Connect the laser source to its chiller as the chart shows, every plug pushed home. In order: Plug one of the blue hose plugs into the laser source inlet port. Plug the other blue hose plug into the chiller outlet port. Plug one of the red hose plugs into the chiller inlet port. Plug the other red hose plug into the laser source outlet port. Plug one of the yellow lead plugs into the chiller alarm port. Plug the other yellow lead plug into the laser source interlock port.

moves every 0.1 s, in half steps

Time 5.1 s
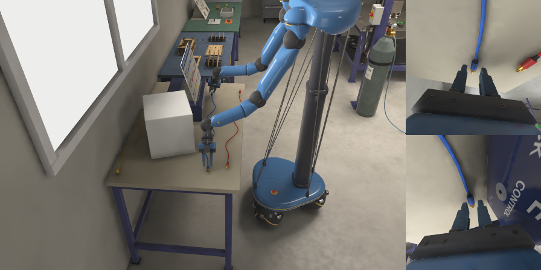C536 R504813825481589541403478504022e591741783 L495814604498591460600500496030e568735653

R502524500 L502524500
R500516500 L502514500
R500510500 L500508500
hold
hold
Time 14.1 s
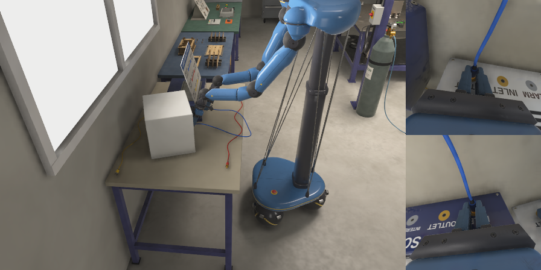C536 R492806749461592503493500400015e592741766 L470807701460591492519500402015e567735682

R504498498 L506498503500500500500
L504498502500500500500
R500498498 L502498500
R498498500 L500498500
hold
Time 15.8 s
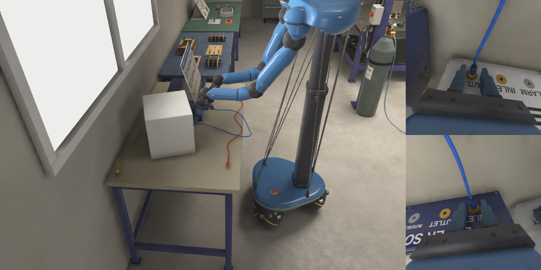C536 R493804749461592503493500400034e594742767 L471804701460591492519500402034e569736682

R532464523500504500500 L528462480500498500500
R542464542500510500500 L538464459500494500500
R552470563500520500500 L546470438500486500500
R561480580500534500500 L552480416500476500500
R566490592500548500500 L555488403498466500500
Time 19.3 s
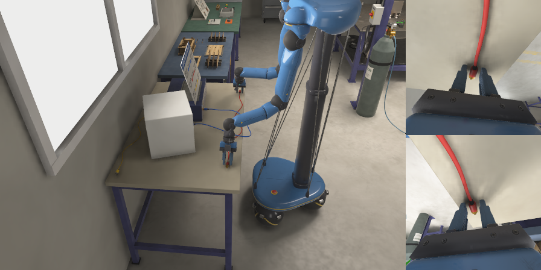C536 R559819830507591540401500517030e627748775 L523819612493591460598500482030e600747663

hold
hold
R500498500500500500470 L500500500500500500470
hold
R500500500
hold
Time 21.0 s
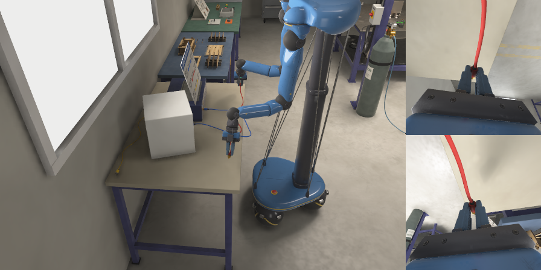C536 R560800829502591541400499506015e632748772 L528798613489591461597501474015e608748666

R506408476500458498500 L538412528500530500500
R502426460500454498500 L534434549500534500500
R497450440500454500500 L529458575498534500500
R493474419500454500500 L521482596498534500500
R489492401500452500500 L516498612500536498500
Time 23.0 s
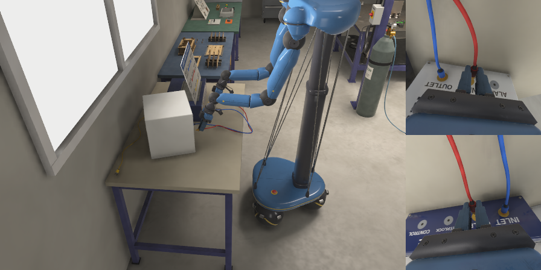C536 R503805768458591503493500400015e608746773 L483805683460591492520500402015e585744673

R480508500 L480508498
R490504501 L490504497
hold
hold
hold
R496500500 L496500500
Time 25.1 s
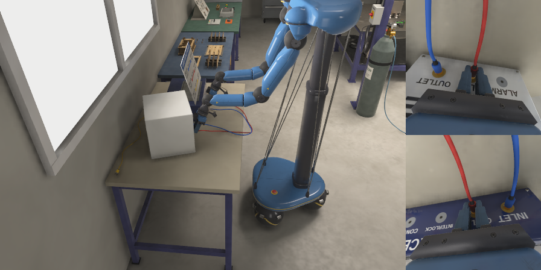C536 R494807769458591503493500400015e598744773 L474807682460591492519500402015e575740674

R472500501 L472500495
R470500501 L470500495
R470500501 L470500495499500506500
L470500495
R478500500
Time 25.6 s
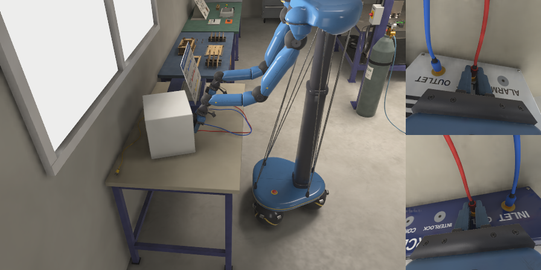C536 R493807769458591503493500400015e595743773 L473807682460592492519500402015e573739674

hold
hold
R484500501 L484500499500500504500
R490500499 L492500499500500502500
R498500500500500502500 L498500502
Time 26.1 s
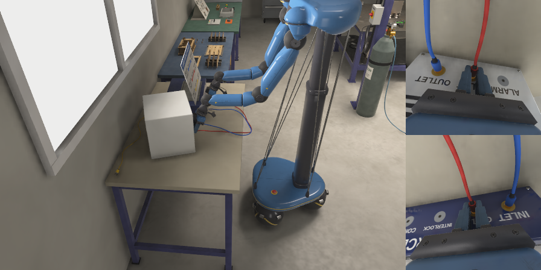C536 R493807769458591503493500400015e596743773 L473807682460592492519500402015e574739674

R502500498500500500500 L504500502
R502500498 L506500503
L504500502
R500500498 L502500502
R498500498 L500500500
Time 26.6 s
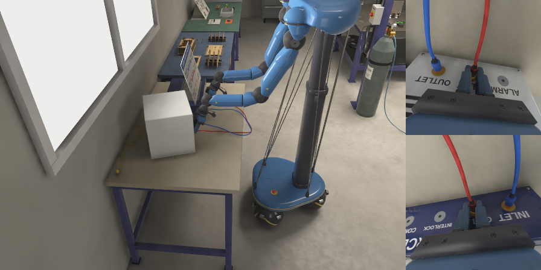C536 R493807769458591503492500400015e597743773 L473807682459591492520500402015e575740674

L500500500
R498500500
L500500502500500498500
hold
hold
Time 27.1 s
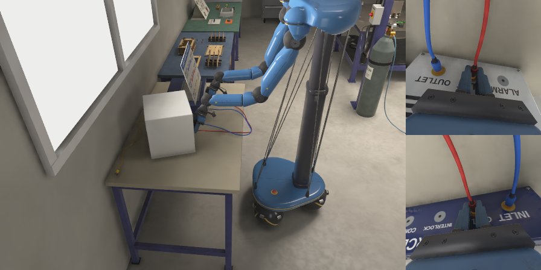C536 R493807769458591503493500400015e597743773 L473807682460591492520500402015e574740674

R500500498500500500519 L500500500502502500519
hold
L500500502500500500500
R500500500
R500498500 L500498500
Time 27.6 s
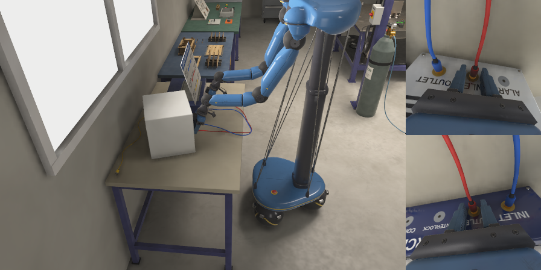C536 R493807769458591503492500400034e597743773 L473807682460591492519500402034e574740674

R502492500 L504492498
R506486501 L508484501
R516476499 L516474499
R526466496 L526466498
R541462490500498500500 L541462490500496500500
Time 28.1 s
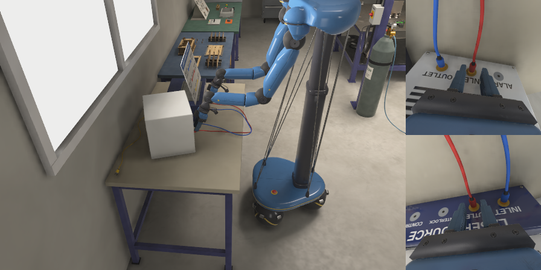C536 R497801768458591503493500400034e601745773 L477801681460591492520500402034e579742673

R560464483500496498500 L558460479500490500500
R579468475501492494500 L575462469500480500500
R593474468501488490500 L588468460500474500500
R599478467501486490500 L595472454500468498500
R604480465499484488500 L597472455500462498500
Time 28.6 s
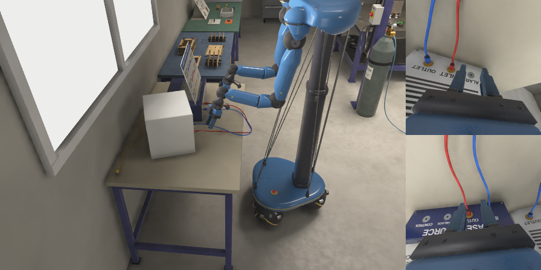C536 R521793760464593500503501400034e618748773 L500791671463591484541501409034e598747670

R604480465499484488500 L597472453498460500500
R604480465501484488500 L599472451498460500500
R604480465501482486500 L601472451500462500500
R606480465501482486500 L601472451500460500500
R606480465503484488500 L601472453500460498500
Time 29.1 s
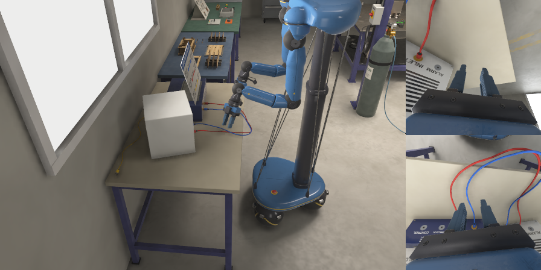C536 R549787750475597496519500402034e636748778 L527783657471591472572501430034e620748667

R601480467503484488500 L599472453500460498500
R589482472501484488500 L590474458498464498500
R574486477501488490500 L578478465498470498500
R554490483501492492500 L555486475498478500500
R533494489501494494500 L532492483498486500500
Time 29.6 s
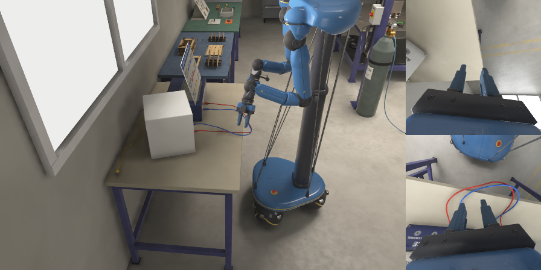C536 R570783743483598495529500404034e645746786 L547777648480591465588501452034e635745667

R515498493 L515496491
hold
hold
hold
L502502500
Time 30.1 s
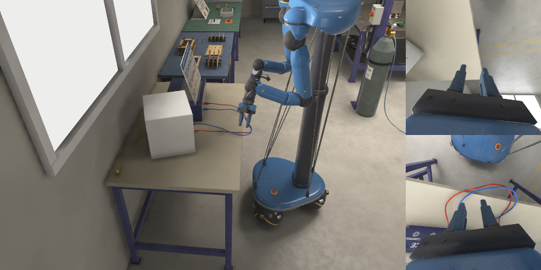C536 R571782743484599495530500405034e645745787 L548777647481591464588500453034e637745668

R500510500e500510500 L502510500e500510500
R500528500e500528500 L500526500e498528500
R500540500e502540500 L500538500e498540500
R500542500e500542500 L498542500e498542500
R500534500e500538500 L500536500e498540500
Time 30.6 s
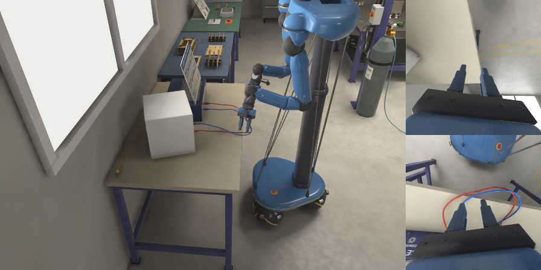C536 R571792743484599495530500405034e645753787 L548786647481591464588500453034e637752668

R500520500e500526500 L500520500e498526500
hold
L500500500
hold
hold
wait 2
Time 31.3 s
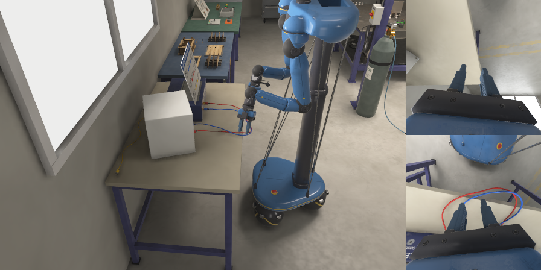C536 R570793743484599495530500405034e645756787 L548787647481591464588500453034e637756668

B499502499
B497506498
B496509497
B496512497
B495514496
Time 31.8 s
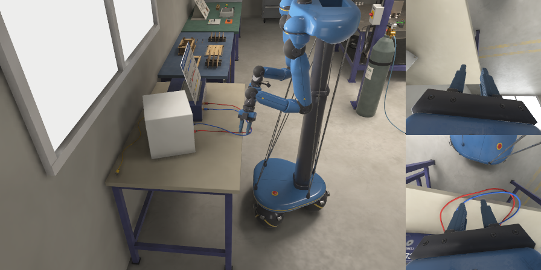C536 R572793740484599495529500404034e647756783 L549787644480591464588500453034e637756664

B494517494
B493520493
B491523493
B490525492
B490528491
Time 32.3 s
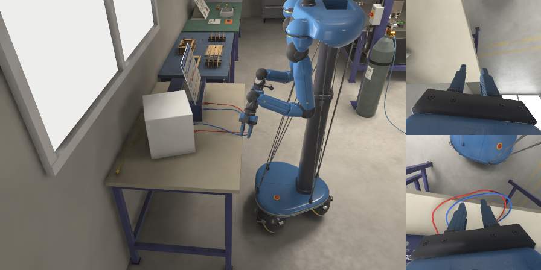C536 R575793729484599495527500404034e651756771 L550787635480591465587500450034e639756652

B489530491
B488532490
B488535489
B487537488
B486539487
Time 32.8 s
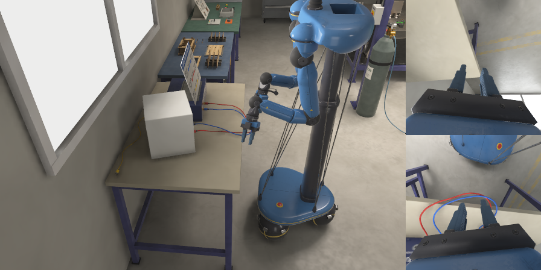C536 R580793712484599496523500403034e657756751 L550787619478591465585500447034e640756633

B485540487
B484542487
B484544486
B484546486
B483547485
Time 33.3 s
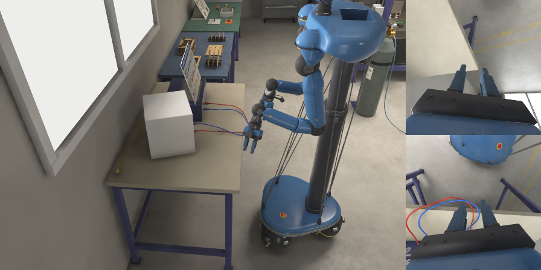C536 R585793691484599497518500402034e664756725 L551787599476591467582500442034e641756608

B483547485
B483548485
B482549484
B482550484
B482550484
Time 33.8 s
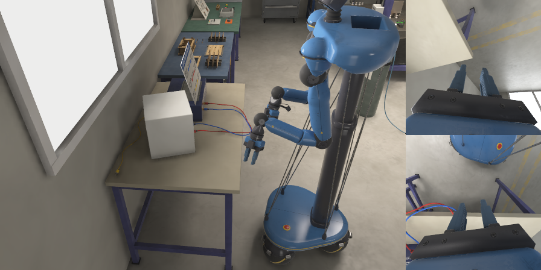C536 R589793666483599498512500401034e670756695 L549787576474591468578500438034e640756580

B482550484
B482550484
B482550484
B482550484
B482550484
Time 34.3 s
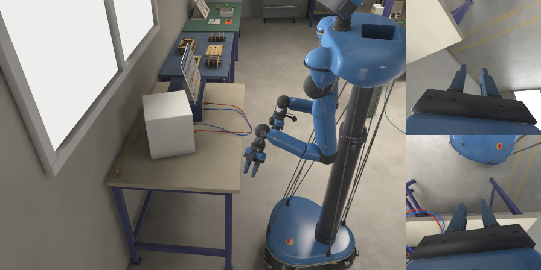C536 R592793640483599499506500400034e675756664 L547787553472591470574500433034e637756551

B482549485
R500500500 B483548485
B483547485
B483546485
B484544486
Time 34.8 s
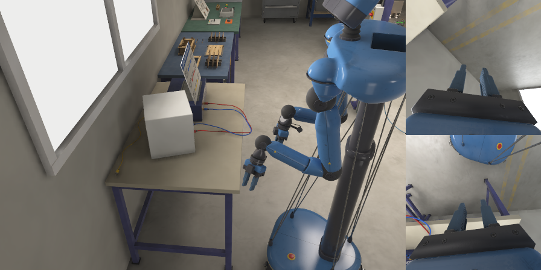C536 R593793615483599500500500400034e678756634 L543787531471591472570500429034e633756523

B485542487
B485541487
B486540487
B486538488
B487536489
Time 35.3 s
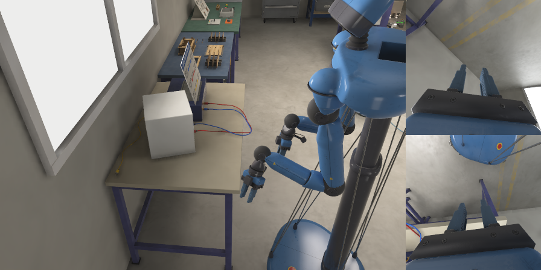C536 R593793594483599501495500400034e678756609 L538787512469591473566500425034e628756501

B488533489
B489531490
B489528491
B490526492
B491523493
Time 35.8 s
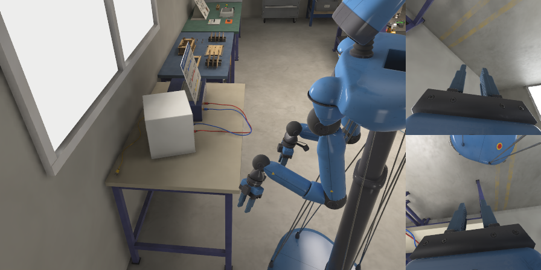C536 R592793578483599501491500400034e678756590 L535787499468591474563500423034e624756484

B493521493
B494518494
B494516495
B495513496
B496510497
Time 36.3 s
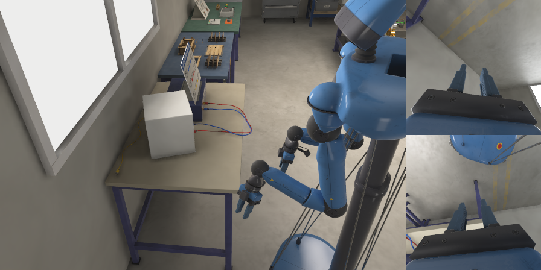C536 R591793569483599502489500401034e677756579 L532787491468591475562500421034e621756474

B498506498
B499503499
B500502498
B500507494
B501515488
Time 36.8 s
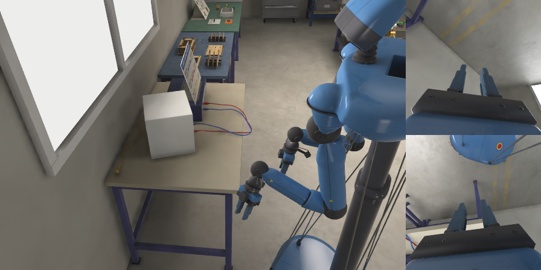C536 R591793568483599502488499401034e677756576 L531787490467591475561500421034e620756471

B502523481
B504531475
B504539469
B505545463
B506549459
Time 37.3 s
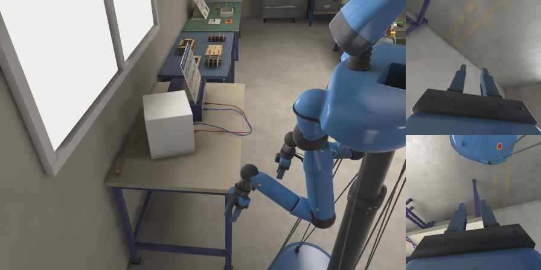C536 R585793558484599503477500403034e671756558 L517787487465591479552500415034e603756460

B507553456
B507556454
B508557453
B508557452
B508556453
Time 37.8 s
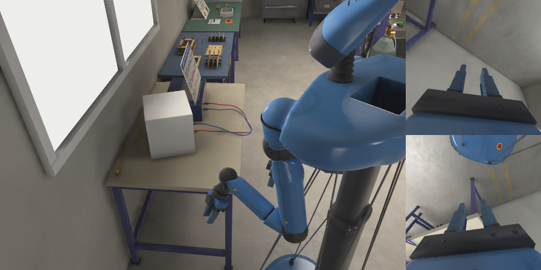C536 R572793544484599506460500408034e657756529 L493787487462591486536500407034e573756445

B507553456
B506549459
B505544463
B504538468
B503531475
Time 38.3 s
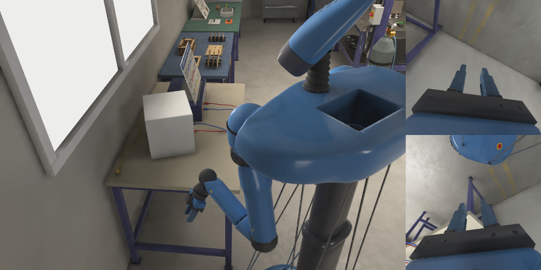C536 R559793535486599509447500415034e642756507 L472787490460591492522500402034e545756436

B502523481
B502514488
B501506495
B502504497
B504509494
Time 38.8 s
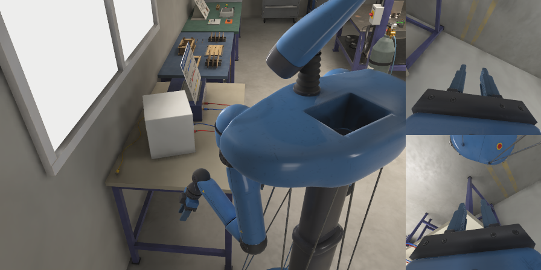C536 R556793533486599509443500418034e636756501 L467787492460591493517500402034e537756435

B508517490
B511525486
B515532482
B518538478
B521543475
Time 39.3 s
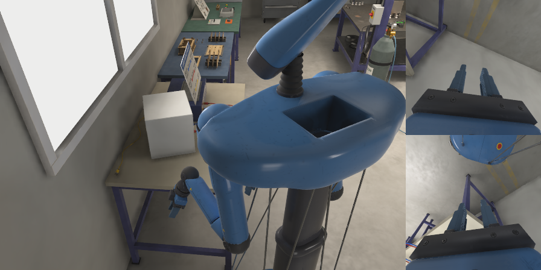C536 R544793533487599510438500421034e622756496 L453787497459591496511500401034e519756436

B523548472
B525552469
B527556466
B529559464
L496502500 B530561464
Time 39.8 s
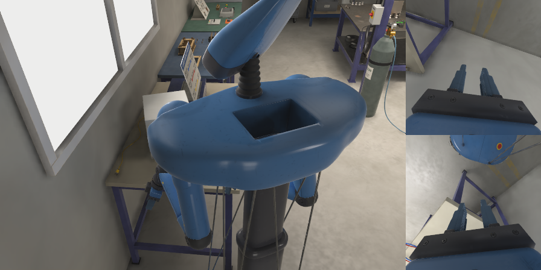C536 R520793535488599512429500429034e593756489 L425787511459591501499500400034e483756442

B531562463
B531562463
B530561463
B529560464
B528557466
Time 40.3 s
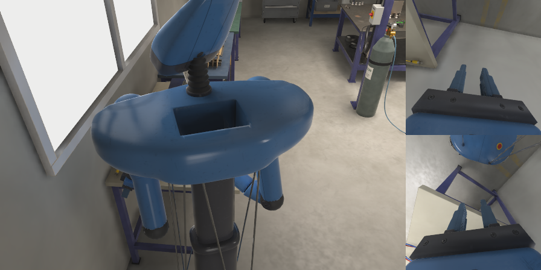C536 R492793541490599513420500440034e558756485 L395787531460591506485500401034e443756454

B526554468
B524550470
B522545473
B520540476
B516534480
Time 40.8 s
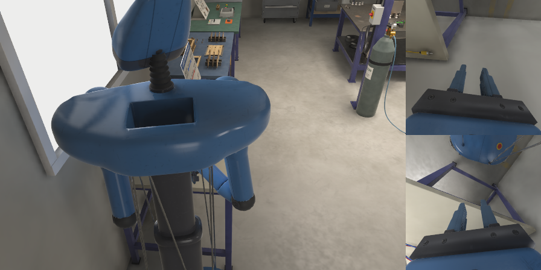C536 R471793549492599514414500449034e531756486 L373788549461591511474500403034e413756468

B512528484
B509521488
B506513492
B503506496
hold
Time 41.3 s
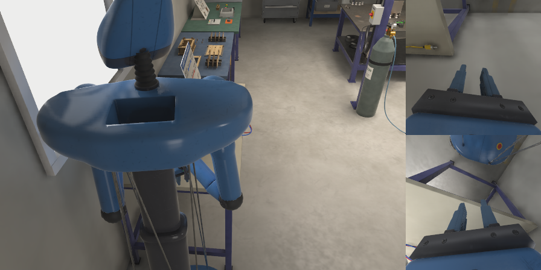C536 R463793552492599515412500453034e521756487 L366788557461591512470500405034e402756474

hold
hold
hold
hold
L497504508500490498500
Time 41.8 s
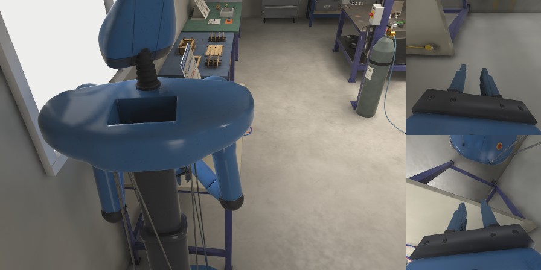C536 R464793552492599515412500453034e521756487 L366787556461591512470500405034e402756474

L498506520502478498500
L499510536506462497500
L498516548509446495500
L495520560513432493500
L494524568517426491500
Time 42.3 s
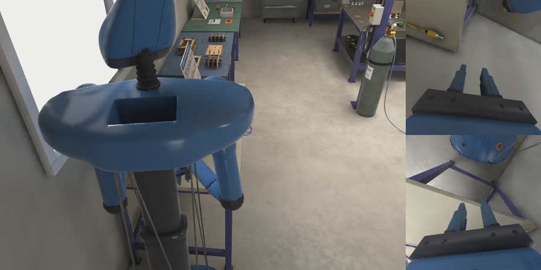C536 R464793552492599515412500453034e521756487 L366791567462592502513507401034e399759490

L493524572519424492500
L496522570519422494500
L498522570519422494500
L498522570519422494500
L496522570515424493500
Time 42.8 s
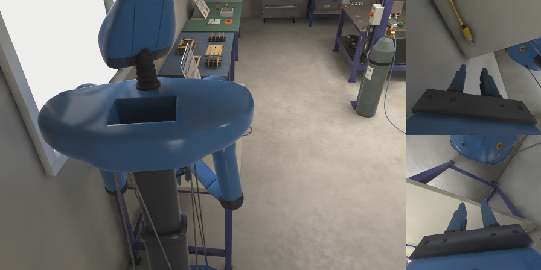C536 R464793552492599515412500453034e521756487 L365798587471595492577519439034e395757514

L496522568509426493500
L496520562501436494500
L499516552492450495500
L501510536490468495500
L500506522492482497500
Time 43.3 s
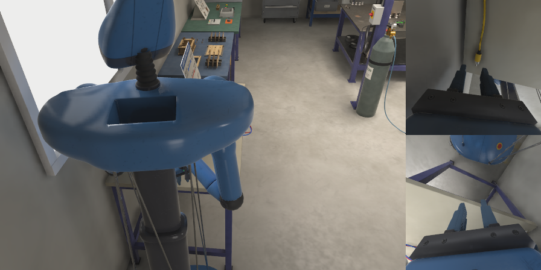C536 R464793552492599515412500453034e521756487 L364803602483596477598514486034e390749537

hold
L500500502
hold
L500498500
L500500500498500500488
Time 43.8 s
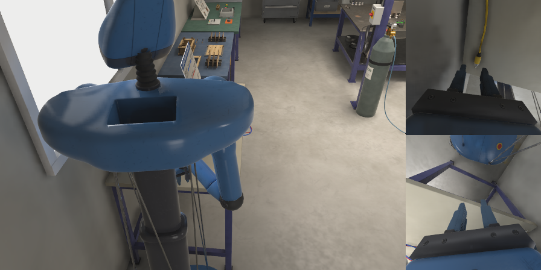C536 R464793552492599515412500453034e521756487 L364804604484596476598514489034e390748540

L500506498494500497500
L502512496488500497500
L503524494484500497500
L502536496482500496500
L502540496486500497500
